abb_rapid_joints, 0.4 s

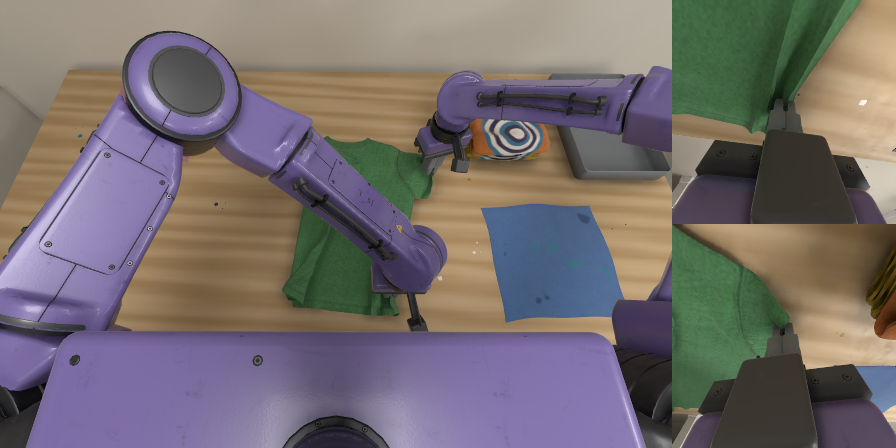R joints 103 38 51 92 -61 -70 49, 527 -215 37, 0 0 -100, 30 -95 0, 4. L joints 104 -16 58 106 -69 -61 132, 249 -109 15, 0 0 -100, 0 -100 0, 4. Torso joints 741. Base. Head 0 66. Camera 109 0 654, 41 0 -91, 0 -100 0
T_ROB_R: MoveAbsJ [102.9,38.4,51.0,92.3,-60.7,-69.5,49.5], vmax, fine, tool0;
T_ROB_R: g_MoveTo 4.4;
T_ROB_L: MoveAbsJ [103.7,-15.5,58.0,105.8,-69.1,-61.2,132.3], vmax, fine, tool0;
T_ROB_L: g_MoveTo 4.2;
Set_torso [741.1];
Set_base [0.0,0.0,0.0];
Set_head [0.1,66.1];

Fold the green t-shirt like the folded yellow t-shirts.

T_ROB_R: MoveAbsJ [106.4,35.5,49.9,93.4,-59.0,-72.6,56.0], vmax, fine, tool0;
T_ROB_R: g_MoveTo 3.6;
T_ROB_L: MoveAbsJ [105.1,-11.6,59.4,110.3,-72.8,-58.9,133.5], vmax, fine, tool0;
T_ROB_L: g_MoveTo 3.9;
Set_head [0.1,65.9];
